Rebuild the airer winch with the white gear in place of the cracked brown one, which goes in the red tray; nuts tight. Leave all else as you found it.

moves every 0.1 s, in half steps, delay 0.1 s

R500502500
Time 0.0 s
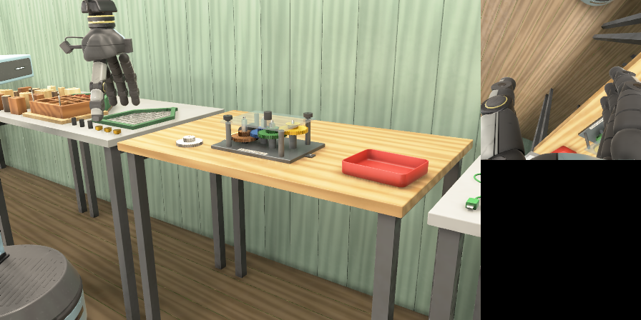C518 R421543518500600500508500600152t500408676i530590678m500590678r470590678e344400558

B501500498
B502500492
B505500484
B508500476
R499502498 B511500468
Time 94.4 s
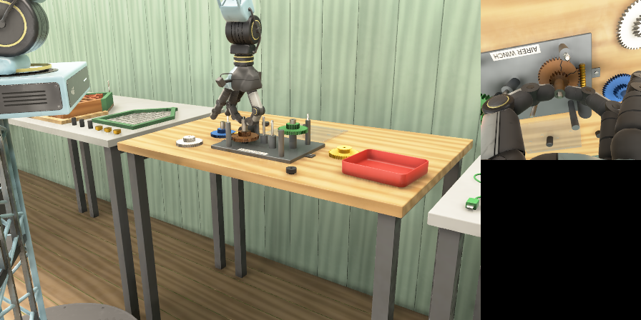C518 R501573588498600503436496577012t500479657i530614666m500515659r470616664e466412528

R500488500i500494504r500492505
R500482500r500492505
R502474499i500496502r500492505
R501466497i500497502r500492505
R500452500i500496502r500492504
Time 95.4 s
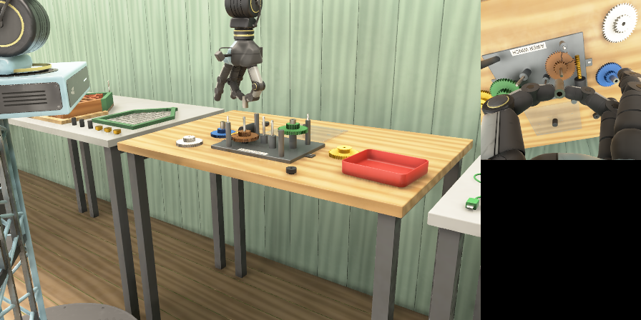C518 R504552586499600503445496583012t500479657i530601674m500514659r470596675e455401520

R562492453498572501500i500496502
R564504452500574500500
R559522455500568500500
R549540461500556500500
R531552475500536500500
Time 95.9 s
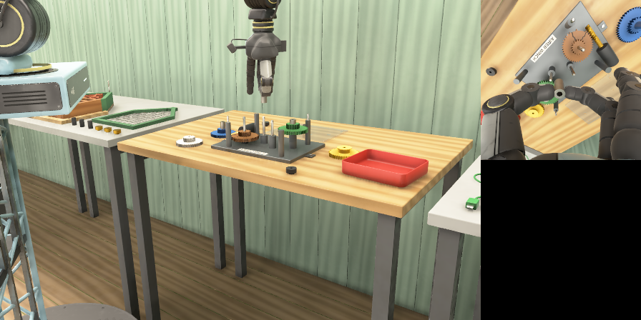C518 R519552574500600504502496600012t500479657i530597676m500514659r470594676e458403521

R514550489499518498500i500498500
R502532496
R500514500
hold
hold
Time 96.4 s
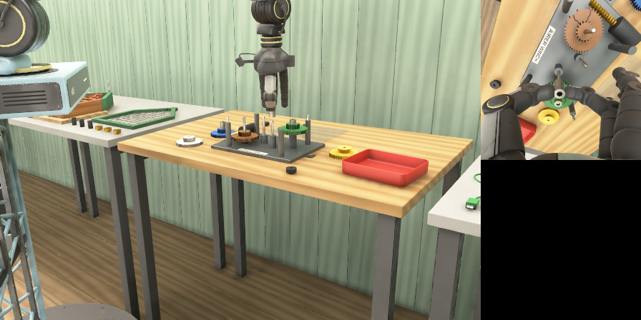C518 R522560572501600503515496599012t500479657i530594676m500514659r470594676e461406523

hold
R498506501
R500510500
R500512500
R500512500
R499512498
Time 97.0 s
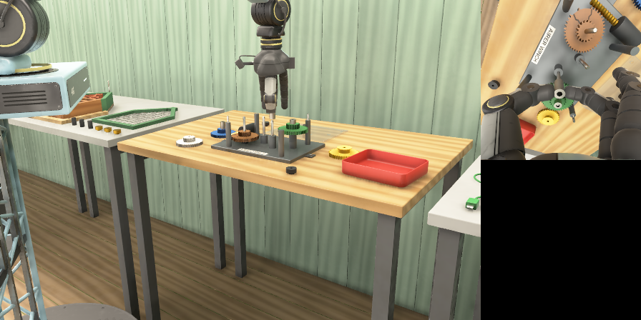C518 R522562572501600503514496599012t500479657i530594676m500514659r470594676e462407523

R499512498
R500512500
R500512500
R500514500
R499514498
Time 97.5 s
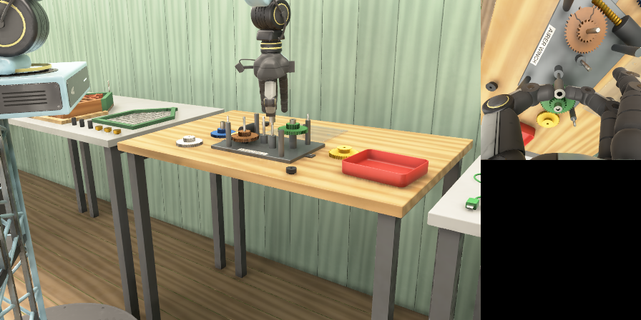C518 R522564572501600503514497599012t500479657i530594676m500514659r470594676e463408524

R500514500
R500512500
R500512500
R500512500
R500514500
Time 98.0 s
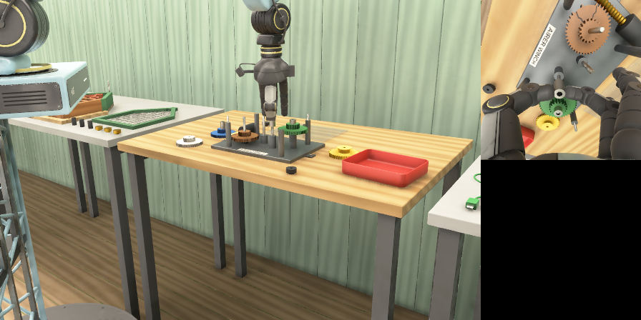C518 R522567572501600503514496599012t500479657i530594676m500514659r470594676e465410525

R500514500
R499512498
R497512499
R500512500
R500514500
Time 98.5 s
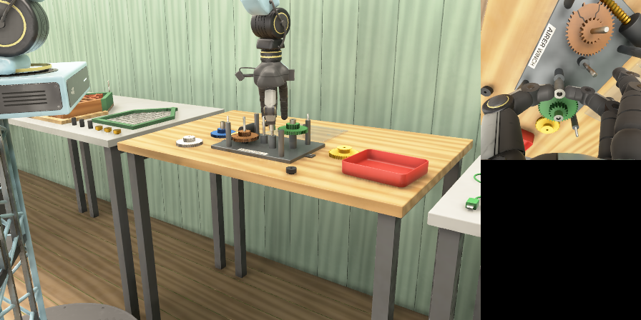C518 R522570572501600503514497599012t500479657i530594676m500514659r470594676e466411525

R500514500
R500514500
R500512500
R500512500
R499512498
